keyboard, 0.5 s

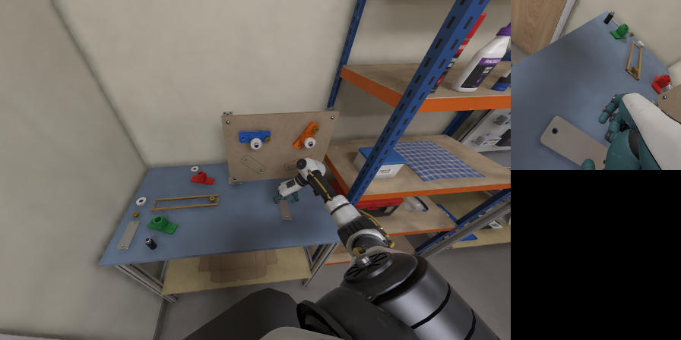R 144 671 501, 0 100 0, -99 0 -12, 35, tips 15 12 111, 16 81 111, 6 43 74, -10 40 66, -21 39 59. Base. Head -30 42. Camera 1544, 0 67 74, 100 0 0

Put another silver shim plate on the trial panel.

> f30 w1
